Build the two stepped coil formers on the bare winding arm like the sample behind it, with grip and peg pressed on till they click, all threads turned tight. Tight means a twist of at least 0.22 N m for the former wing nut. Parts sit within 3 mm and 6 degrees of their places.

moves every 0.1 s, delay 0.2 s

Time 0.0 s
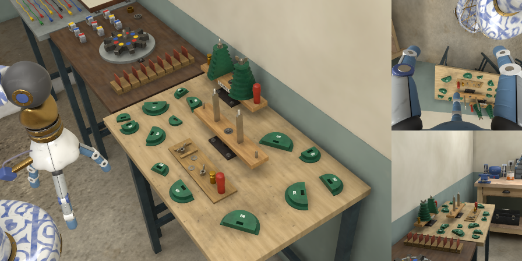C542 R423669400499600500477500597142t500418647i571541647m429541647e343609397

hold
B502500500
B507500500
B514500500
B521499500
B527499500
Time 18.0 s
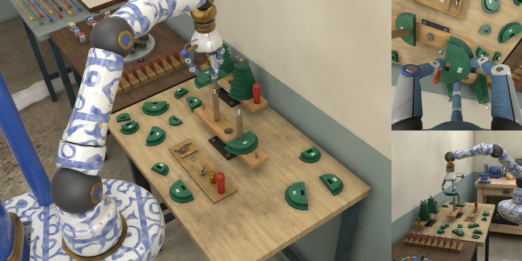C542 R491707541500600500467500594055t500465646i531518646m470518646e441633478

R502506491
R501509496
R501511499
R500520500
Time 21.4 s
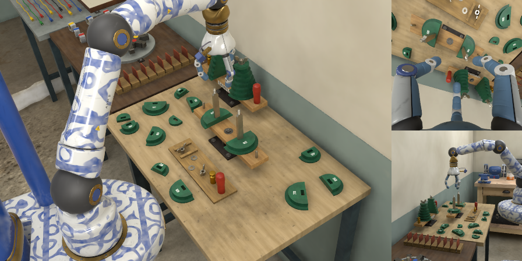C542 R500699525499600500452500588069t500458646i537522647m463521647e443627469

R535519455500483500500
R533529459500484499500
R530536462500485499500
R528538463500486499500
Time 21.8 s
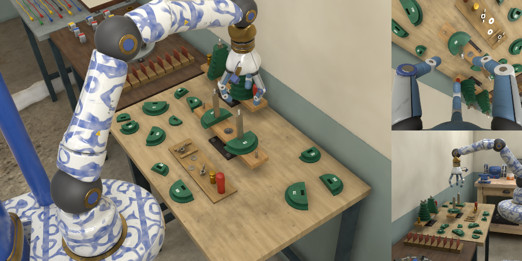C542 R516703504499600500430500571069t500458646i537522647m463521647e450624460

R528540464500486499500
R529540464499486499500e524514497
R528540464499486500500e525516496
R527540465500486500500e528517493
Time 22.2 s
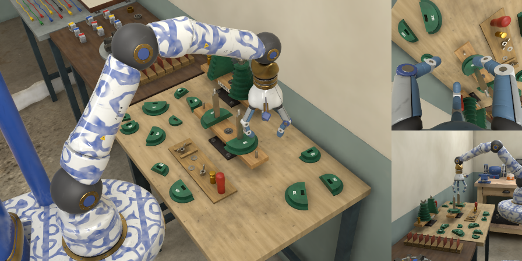C542 R529722485500600500414500552069t500458646i536522647m463521647e462629456

R527538466501486499500e528518490
R525534469500488499500
R518526476500491499500
R512517484500494499500
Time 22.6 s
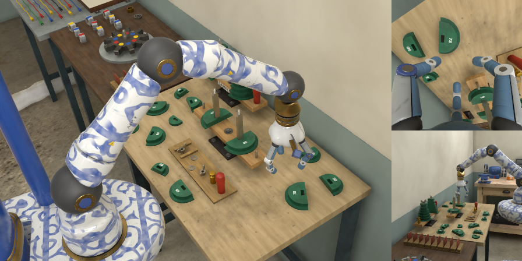C542 R539737472499600500406499535069t500458646i536522647m463521647e471635452

R505508492
hold
hold
hold
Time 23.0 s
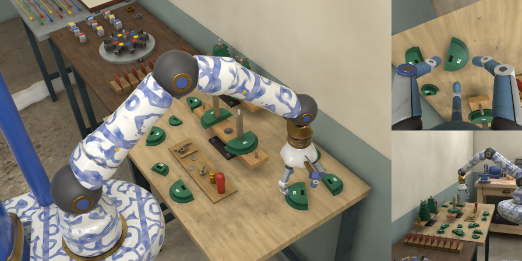C542 R545745464500600500403500526069t500458646i536522647m463521647e477640449

hold
R500507501
R500514501500499500500
R500519501
R499520500t500503500i498498500m502498500
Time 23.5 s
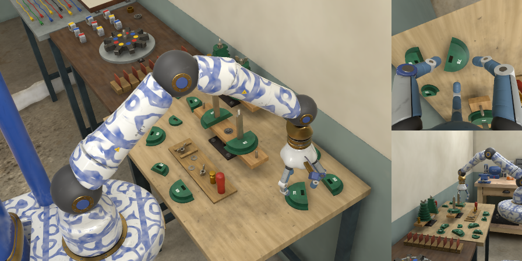C542 R545746464500600500403500526069t500458646i536522647m463521647e478641449

R499516500t500505500i496497500m504497500
R500509500t500505500i496497500m504497500
R500504500t500505500i496497500m505497500
Rt500505500i495497500m505498500
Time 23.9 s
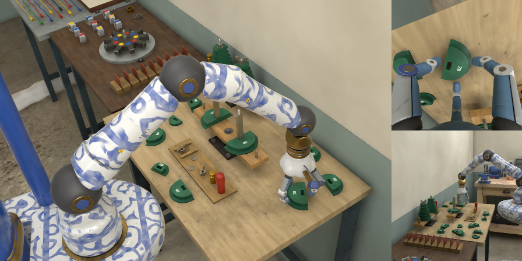C542 R544755464500600500403500525063t500461647i534520647m466520647e481645450

Rt500505500m505498500
Rt500505500i495498500m505497500
Rt500501500i498499500m502499500
Rt500508497i489493496m510494496
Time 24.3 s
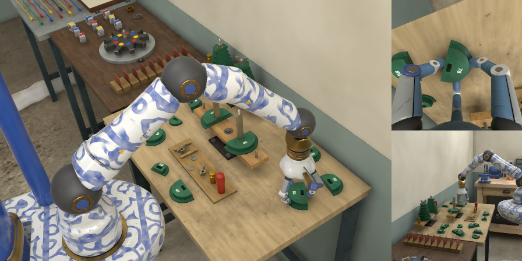C542 R544755464500600500403500525054t500465647i531517647m470518647e481645450

R500498500t500515494i480488491m520488491
R499489501t500521492i474485488m525485488
R497478504500502500500t500520493i476486489
R489468514500506500500i477485489
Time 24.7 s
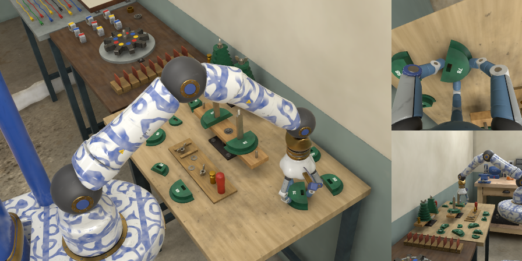C542 R544755464500600500403500525050t500467646i529517646m472517646e481645450

R482460524500509500500e475478511
R476456531500511500500m523486490
R473457536500513501500
R472458536500514501500
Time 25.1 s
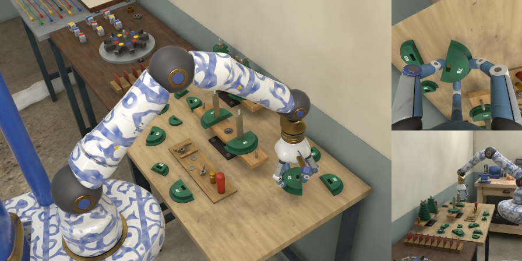C542 R539740472501600500406501534049t500467646i528517646m473516646e470634454

R473457537500514500500
R472457537500513501500
R472458537500513501500
R471463539500514501500
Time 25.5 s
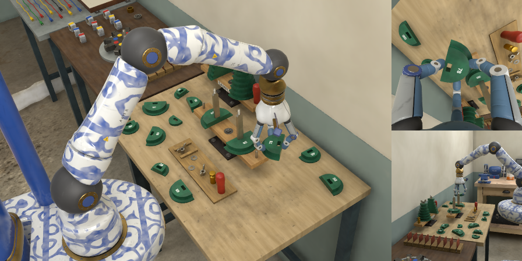C542 R529724486501600500414501551049t500467646i528517646m473516646e461628457

R468469542500516501500e479498514
R465479546500517501500
R464489548500518500500
R463495549500519500500
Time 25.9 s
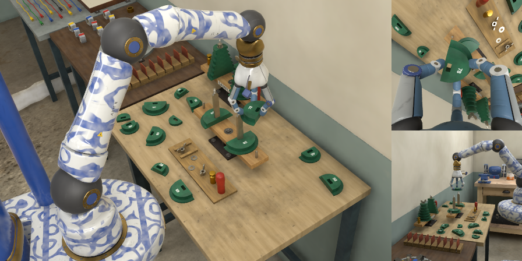C542 R517707504500600500427500569049t500467646i528517646m473516646e451625461

R463499549500518501500i478484490m522486490
R465502547501517501500
R468504543501516500500
R474504532501513500500
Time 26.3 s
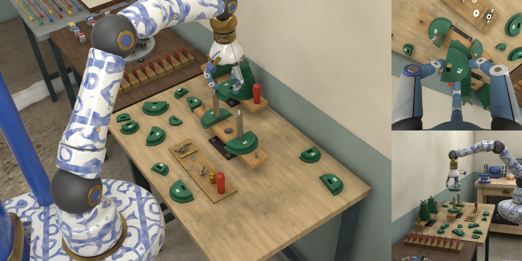C542 R502704526500600499449501586049t500467646i528516646m473516646e445629470

R484503521501508500500
R493501510
R498500503500501501500
hold
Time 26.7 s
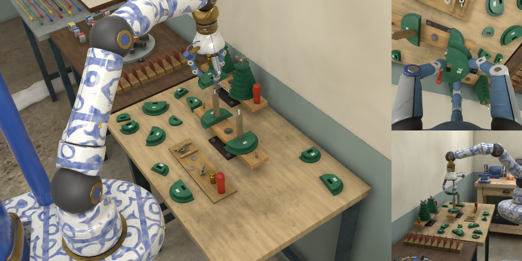C542 R491706541501600500466501594049t500467646i528516646m473516646e441634478

hold
hold
hold
hold
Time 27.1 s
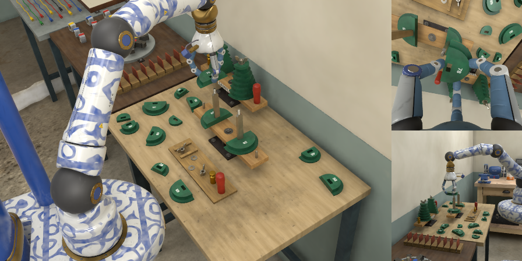C542 R491706542500600500467500594049t500467646i528516646m473516646e442634478

R502502491
R504505484499500500500e495493495
R503506486e496496497
R501507493
R501509497i478483489
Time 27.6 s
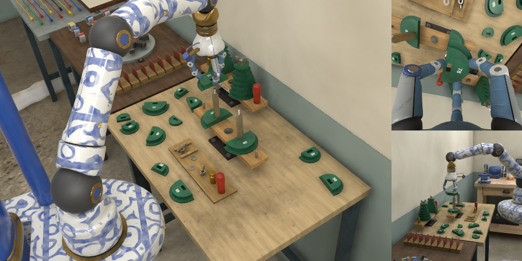C542 R492707538500600499467501594049t500467646i528516646m473516646e441632477

R500512499
R500520500
R500528500
R500532500
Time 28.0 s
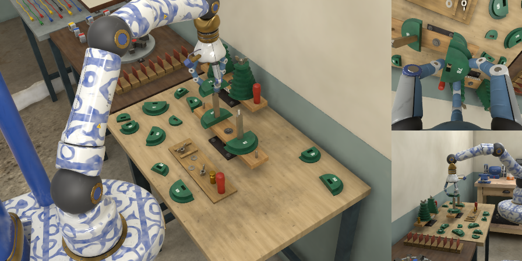C542 R492713536500600499466501594049t500467646i529516646m473516646e441633477

R500533500m521485490
R500533499
R500530499
R500523499
